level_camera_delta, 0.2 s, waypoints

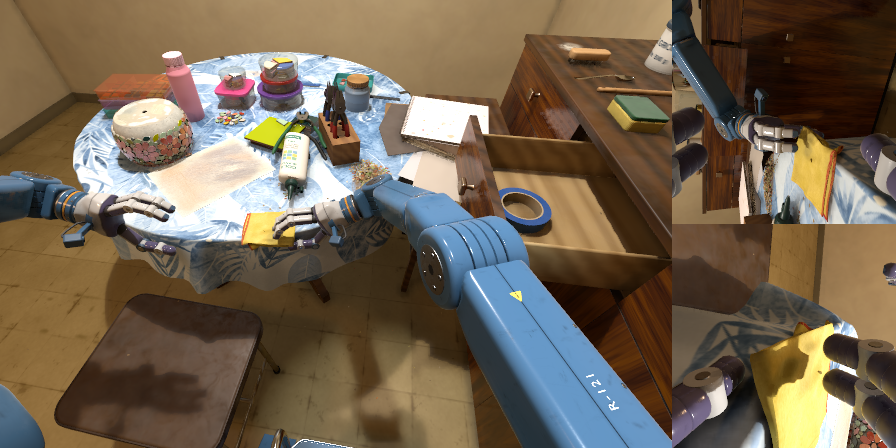R -113 558 458, -89 43 -15, -42 -91 -6, 45, tips 0 -32 145, 12 31 146, -12 31 146. L -322 453 388, 95 28 -14, -28 96 -4, 91, tips 0 55 146, 12 -54 147, -12 -54 147. Head 9 47. Camera 1320, 0 74 67, 100 0 0

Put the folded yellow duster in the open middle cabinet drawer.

R500498501500500500495t500505500i500495500m500495500 L500500500500500500501t500500500i500500500m500500500 E499500
